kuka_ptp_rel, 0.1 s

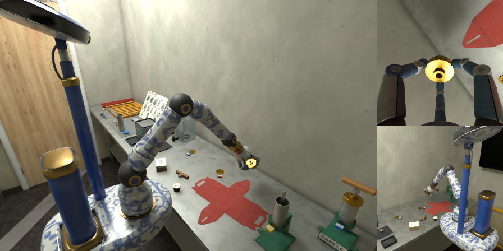R joints 12 35 2 102 -20 2 -102, 684 -113 137, 64 -11 -76, -24 91 -34, 53, tips 0 -36 146, 29 17 146, -30 17 146. Torso joints 577. Base. Camera -136 -684 789, 53 75 -40, 81 -58 -2

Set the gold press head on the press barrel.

PTP_REL {A1 -0.10, A2 -0.01, A3 -0.08, A4 0.02, A5 0.02, A6 -0.01, A7 0.03}
GRIP(38.5)
SET_base({forward -0.4, left -13.5, turn_left -0.01})
